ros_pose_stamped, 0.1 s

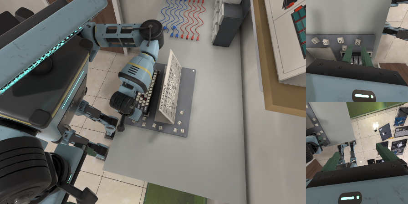R 344 -262 335, 0 0 -100, 0 -100 0, 110. L 355 30 52, 4 13 -99, -97 24 0, 26. Base. Camera 530 -233 770, -12 46 -88, 97 24 -1
right_pose: {position: {x: 0.3437, y: -0.2618, z: 0.3349}, orientation: {x: 1.000, y: 0.000, z: 0.001, w: 0.000}}
right_gripper: {position: 0.1100}
left_pose: {position: {x: 0.3546, y: 0.0305, z: 0.0518}, orientation: {x: -0.614, y: 0.786, z: 0.041, w: 0.056}}
left_gripper: {position: 0.0260}
base: {forward: 0.0000, left: 0.0000, turn_left: 0.000}

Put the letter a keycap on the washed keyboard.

right_pose: {position: {x: 0.3437, y: -0.2618, z: 0.3348}, orientation: {x: 1.000, y: 0.000, z: 0.001, w: 0.000}}
left_pose: {position: {x: 0.3543, y: 0.0319, z: 0.0478}, orientation: {x: -0.611, y: 0.789, z: 0.041, w: 0.057}}
